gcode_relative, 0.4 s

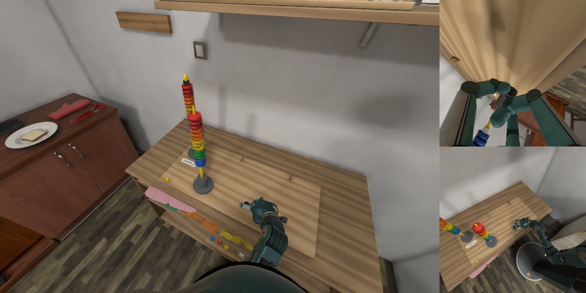R 453 42 71, 36 53 -77, -91 38 -16, 26, tips 0 -13 141, -19 -11 99, -26 15 155. Base. Head 23 45. Camera 105 32 772, 65 28 -70, 40 -92 0

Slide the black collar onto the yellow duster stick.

G91 G1 X8.9 Y41.1 Z82.7 A1.0 B-0.4 C8.7 S11.7
M100 (thumb) 0.0 -4.9 1.9
